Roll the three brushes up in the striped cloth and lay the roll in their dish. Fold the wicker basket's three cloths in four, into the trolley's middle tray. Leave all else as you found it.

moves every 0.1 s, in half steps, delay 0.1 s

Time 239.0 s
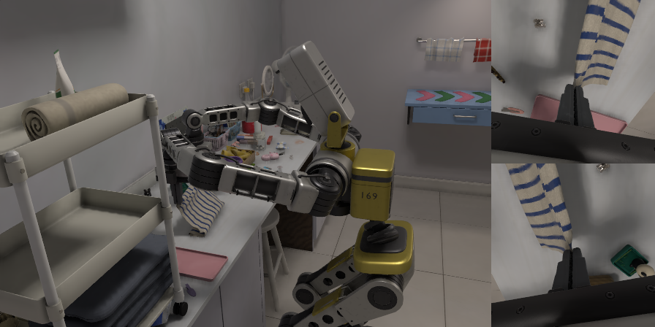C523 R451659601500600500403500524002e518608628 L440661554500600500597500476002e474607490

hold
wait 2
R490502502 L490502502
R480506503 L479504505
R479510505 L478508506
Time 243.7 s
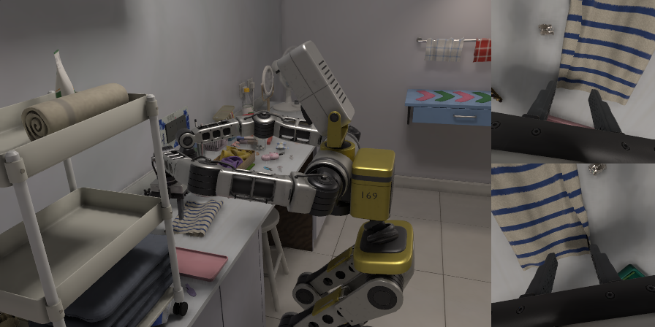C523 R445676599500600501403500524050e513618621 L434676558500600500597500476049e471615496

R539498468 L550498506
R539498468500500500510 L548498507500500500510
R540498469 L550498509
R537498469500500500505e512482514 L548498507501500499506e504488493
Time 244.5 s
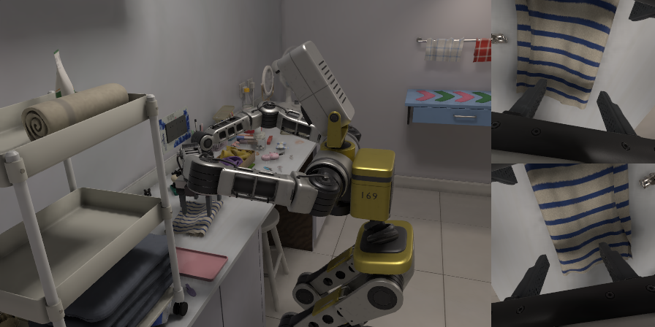C523 R460675587500600501403499524076e517612630 L453675560499600500597501476076e472611491

hold
hold
R501512501 L501510501499500499500
R501524501 L501522501
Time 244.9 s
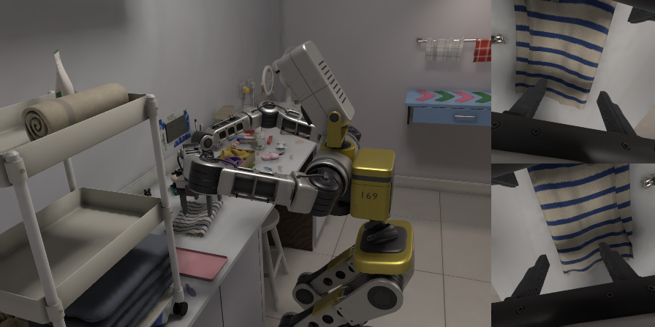C523 R460675587500600500403500524076e517612630 L453675560500600500597500476076e472611491

R500532500 L499532501
R500530500 L500530500
R500520500 L500518500
R500506500 L500506500
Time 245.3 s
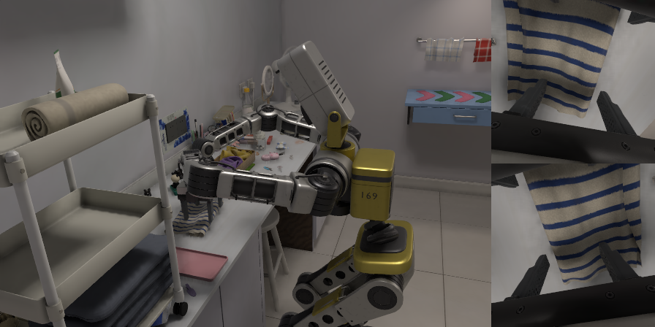C523 R460682587500600500403500524076e517615631 L454682561500600499597500476076e471614492

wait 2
R500500500
R500504500 L500504500
R500508500 L499510499
R500512500 L499512499
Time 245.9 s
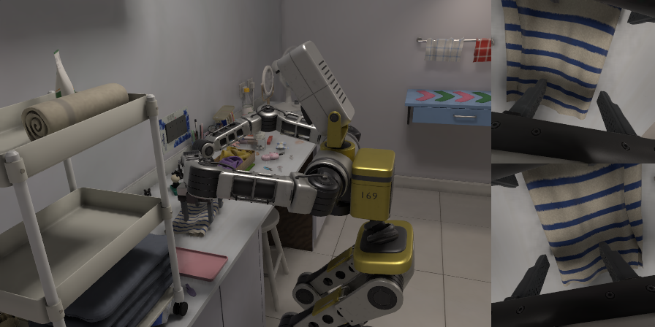C523 R460682587500600500403500524076e517616631 L454682561500600500597500476076e471614492

R500512500 L500510500
R500512500 L500512500
R500510500 L500512500
R499510499 L500512500
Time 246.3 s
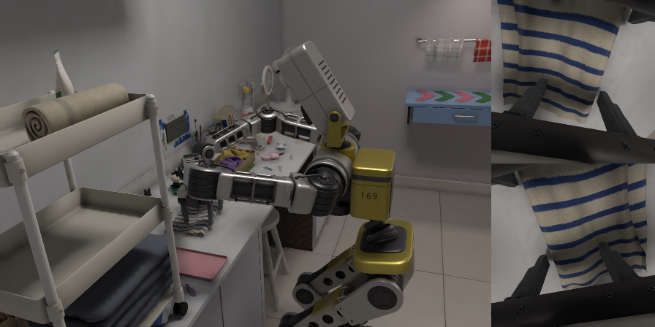C523 R460685587500600500403500524076e516617631 L453685561500600500597500476076e471616492

R500510500 L500510500
R500510500 L500508500
L500504500
hold
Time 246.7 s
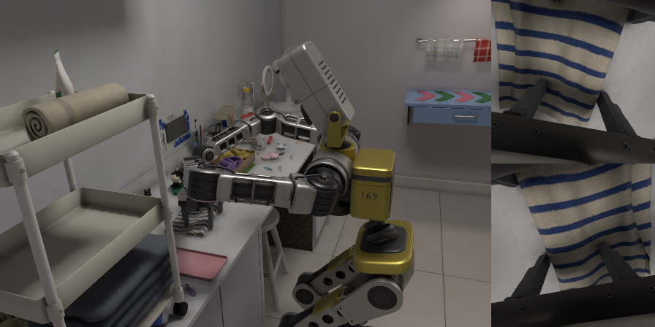C523 R460687587500600500403500524076e516618631 L453687561500600500597500476076e471617492

hold
R500500500500500500497 L501502499501500501497
R501500501 L503502500
R501500501501500501497 L503500500500500500497
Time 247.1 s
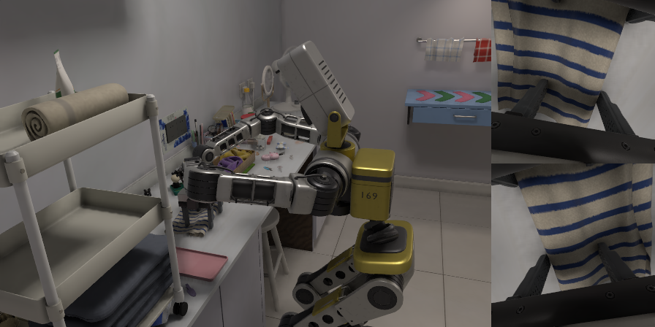C523 R460687587500600500403500524073e516618630 L454687560500600500597500476073e471617492

L500498500500500500500
R500500500500500500497 L500498500500500500497
L500500500
L500500500500500500497
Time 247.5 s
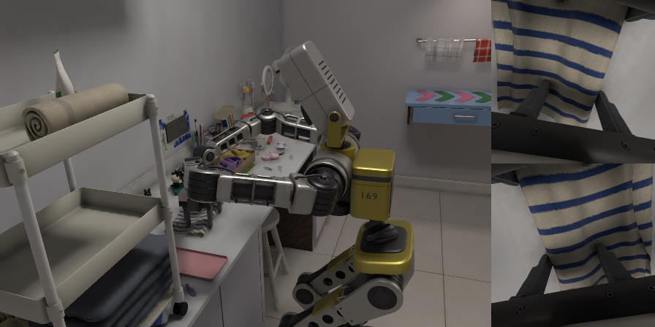C523 R460687587500600500403500524066e516618631 L454687560500600500597500476068e471617492

hold
L500500500500500500497
hold
R500500500500500500497 L500500500500500500497
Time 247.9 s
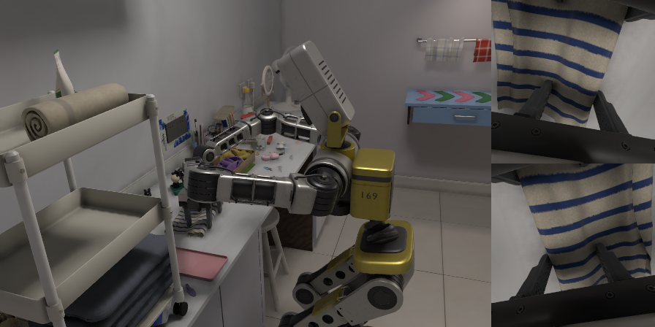C523 R460687587500600500403500524066e516618631 L454687560500600500597500476062e471617492

hold
hold
R500500500500500500497 L500500500500500500497
hold
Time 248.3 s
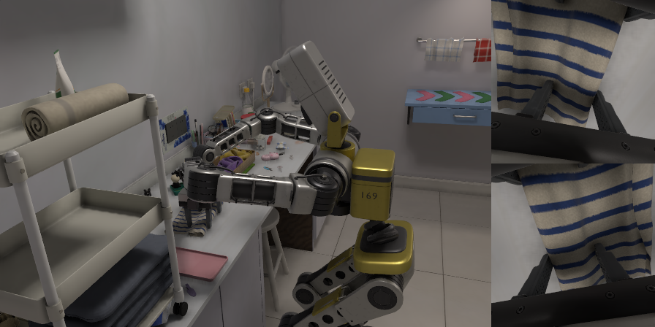C523 R460687587500600500403500524060e516618631 L454687560500600500597500476056e471617492

R500500500500500500497 L500502500500500500497
hold
L500500500500500500497
hold
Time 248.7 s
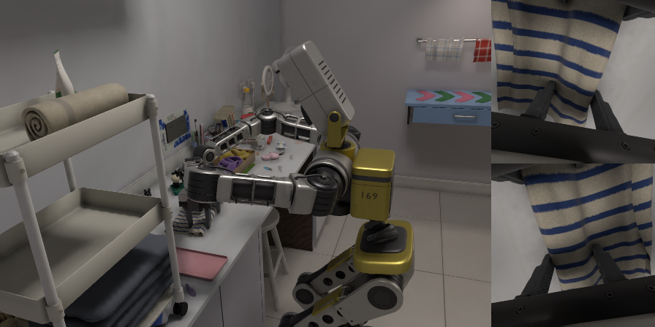C523 R460687587500600500403500524057e516618631 L454687560500600500597500476050e471617492

R500500500500500500497 L500500500500500500497
hold
R500500500500500500497 L500500500500500500497
hold
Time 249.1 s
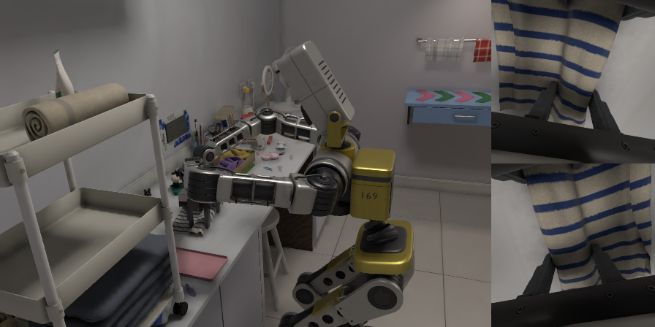C523 R460687587500600500403500524051e516618631 L454687560500600500597500476044e471617492

R500500500500500500497 L500500500500500500497
hold
R500500500500500500497 L500500500500500500497
hold
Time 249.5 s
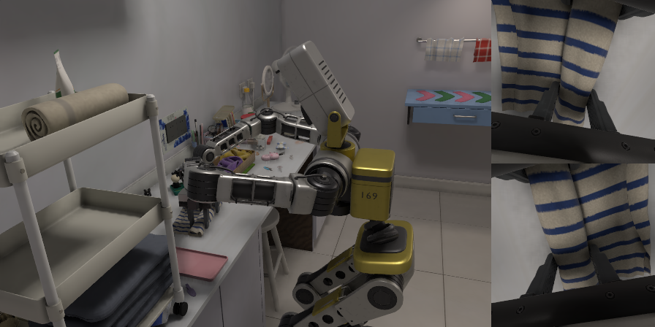C523 R460687587500600500403500524046e516618631 L454687560500600500597500476038e471617492

hold
hold
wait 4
R500500500500500500497 L500500500500500500497
L497500500
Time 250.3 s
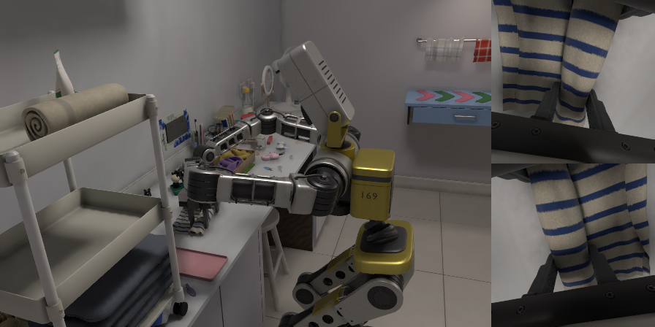C523 R460687587500600500403500524045e516618631 L454687560500600500597500476038e471617492

R501500499 L497498500500500500497
R501500499500500500497
L500500500500500500497
R499500501500500500497
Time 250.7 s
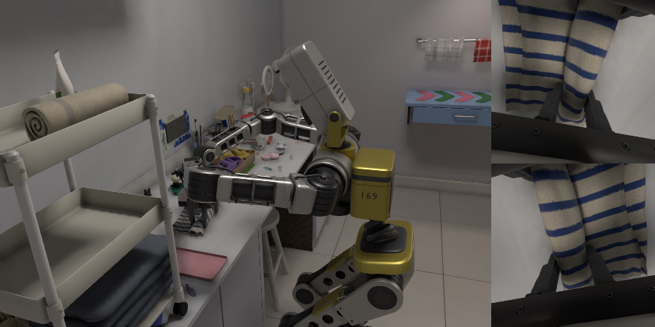C523 R460687587500600500403500524040e516618631 L453687560500600500597500476032e471617492

hold
R500500500
hold
hold
R500500500499500499497 L503500500500500500497
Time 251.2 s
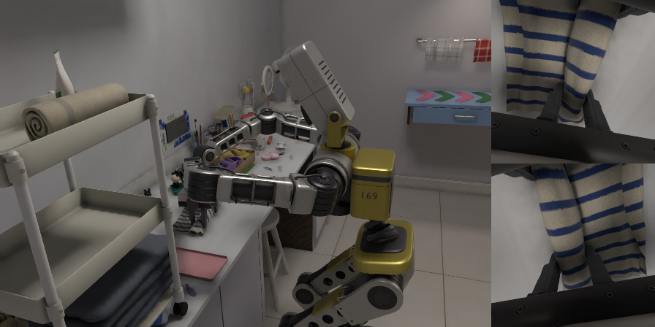C523 R460687587500600500403500524037e516618631 L453687560500600500597500476029e471617492

hold
R500500497500500500497 L501500501499500499497
hold
R500500500500500500497 L500500500500500500497
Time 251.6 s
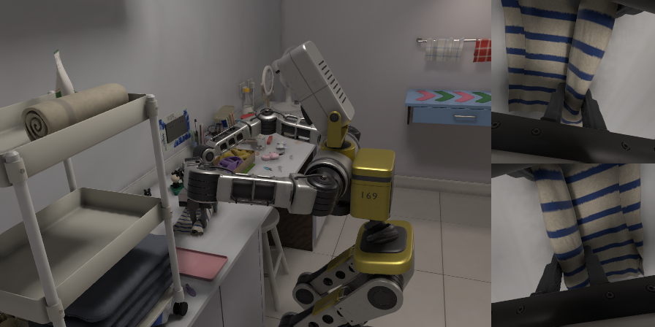C523 R460687587500600500403500524031e516618631 L454687561500600500597500476023e471617492

hold
hold
hold
hold
R500502500500500500497 L500500500500500500497
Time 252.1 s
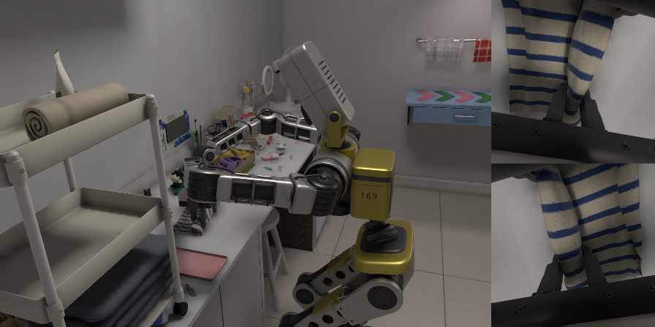C523 R460687587500600500403500524029e516618631 L454687561500600500597500476020e471617492

R501502501500500500496 L499500499500500500496
R500502503500500500508
R499502501 L500500500500500500497
hold
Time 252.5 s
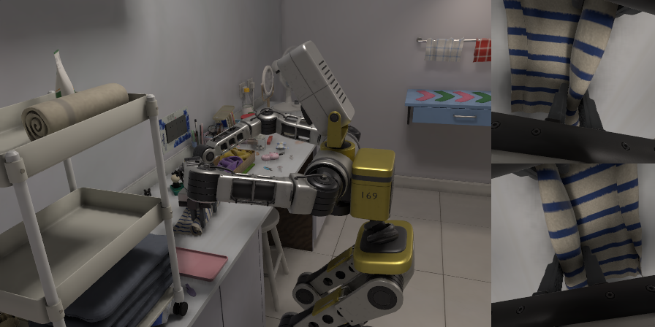C523 R460687587500600500403500524028e516618631 L454687560500600500597500476017e471617492

L500502500
hold
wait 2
R503494500e503488500 L500494500
R503486500 L500486500e503486500
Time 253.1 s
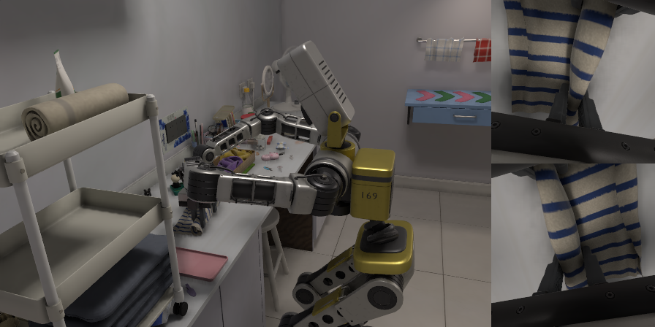C523 R460687587500600500403500524028e516618631 L454687560500600500597500476015e471617492

R503474500 L503474500500500500497
R507466498 L507466498500500500496
R511464497 L511464497500500500508
R515464495 L514464497
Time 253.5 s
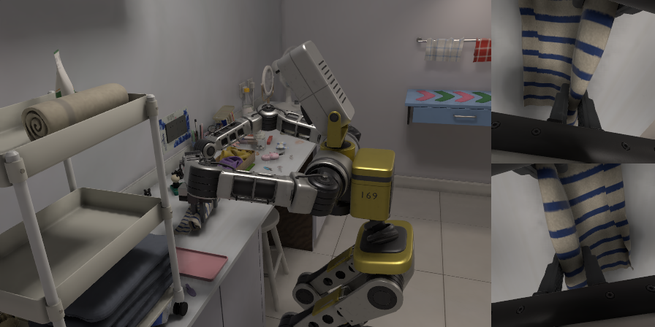C523 R462681587500600500403500524027e517615631 L455681560500600500597500476014e471614491

R520468494 L520468497
R522470494 L522472494
R525472494 L525474494
R527474492 L527474492
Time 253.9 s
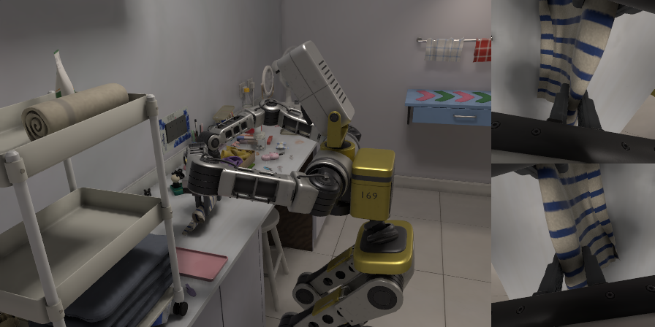C523 R466674586500600500403500524027e519610633 L459674559500600500597500476014e473610489

R528476494 L528474494
R528476494e516478510 L528476494e508478491
R527474495e514476508 L527476492
R525476494e513480507 L525476494
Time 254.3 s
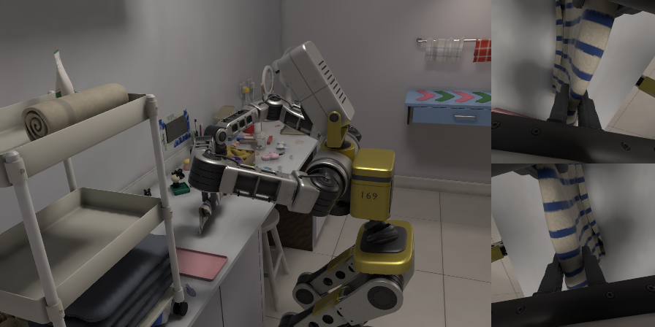C523 R472669584500600500403500524027e522606636 L465668558500600500597500476014e474607487

R521480495 L520480494
R515486495 L515486495
R508492497 L507492498
hold
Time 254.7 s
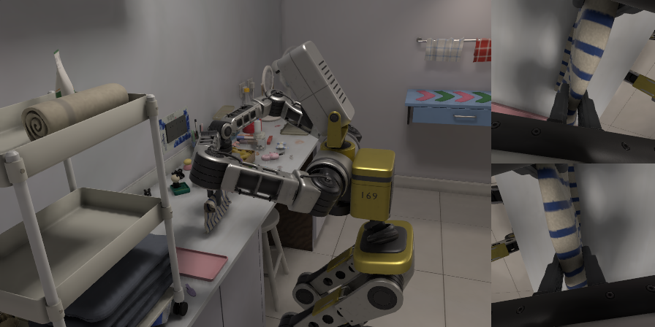C523 R476665583500600500403500524027e524603637 L470665557500600500597500476014e475604485

L500500500
hold
hold
hold
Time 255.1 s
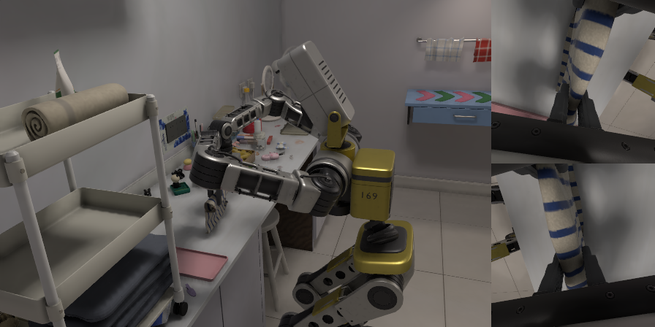C523 R477664583500600500403500524027e524603637 L470664557500600500597500476014e476604485

hold
hold
hold
hold
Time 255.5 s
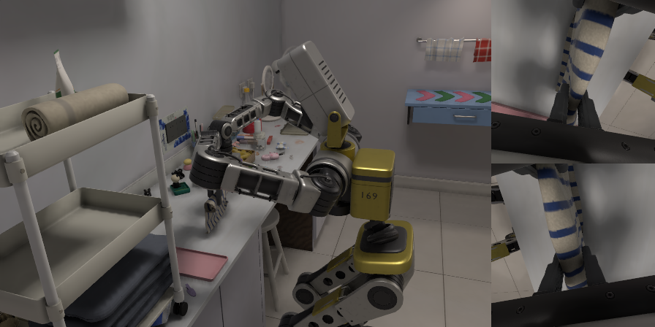C523 R476665583500600500403500524027e524603637 L470664557500600500597500476014e476604485

hold
hold
R510500496499502501500 L507500496500502500500
R521500490500504500500 L517500491501506501500
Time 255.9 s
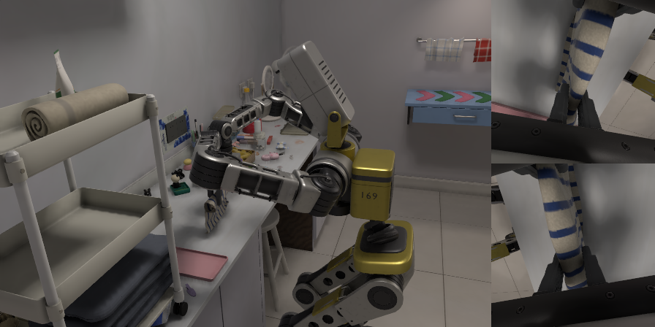C523 R477665583500600500403500524027e524603637 L470664556500600500597500476014e476604485

R534498482500508500500 L525500485501508501500
R542500476500512500500 L532500481500510500500
R545500476500512500500 L536500479500512500500
R545500476499510499500e508482497 L535500478500512500500
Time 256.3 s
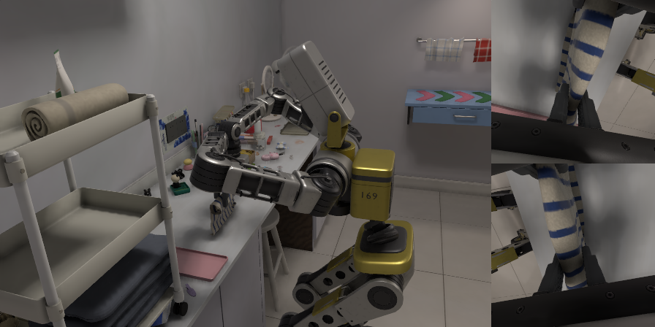C523 R485665579499600500405499531027e526601638 L476665553500600500595501469014e476604481

R536500479499510499500e507484496 L528500482500510500500
R524500487500508500500 L520502488500506500500
R508506494 L506506497
R496510502 L494510503
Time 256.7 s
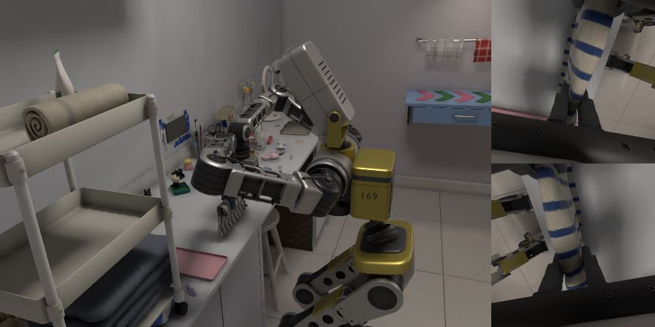C523 R491665575499600499407500537027e527598637 L481665550499600501593501463014e477604477

R487514505501500501508 L489514506500502500500
R483516506 L486516506500502503500
R483516506502500504497 L483516506502500504500
R485516507502500507500 L483516506503500506500
